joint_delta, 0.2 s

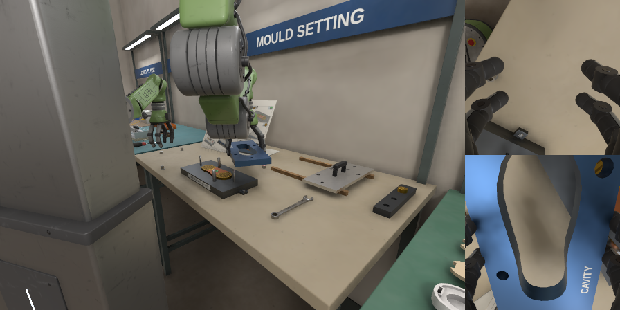R joints -7 -15 56 75 115 153 8, 465 -150 105, 0 0 -100, -42 91 -1, 114, tips 19 -65 148, 18 64 147, -18 65 147, -18 -65 148. L joints 8 4 43 64 122 145 -65, 537 261 100, 0 0 -100, 100 2 0, 70, tips 18 43 147, 18 -43 147, -18 -43 147, -18 43 147. Torso joints 762. Base. Camera -314 -347 325, 91 29 -29, 29 -96 -3

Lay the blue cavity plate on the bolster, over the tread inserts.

R434446555506482520434485t500530502i500453500m500453500r500547500 L500499500502501499500499t500500500i500499500m500500500r500499500 B500500500
